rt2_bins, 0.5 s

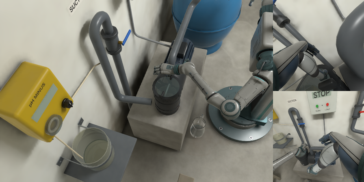R 272 -86 1112, 22 69 -68, 97 -25 5, 93, tips 15 -10 122, 21 103 119, 4 105 123, -13 105 119, -28 101 98. L 649 187 717, 42 -3 -91, -91 7 -42, 69, tips 17 -5 121, 21 -90 122, 4 -90 123, -12 -91 120, -28 -91 104. Camera 412 1047 1975, 24 -47 -85, -95 -28 -12

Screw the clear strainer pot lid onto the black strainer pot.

0 128 128 128 128 128 128 0 128 128 128 128 128 128 128 128 128 128 128 128 128 128 128 81 139 127 128 128 128 54 127 129 128 128 128 128 128 128 128 128 128 128 128 128 128
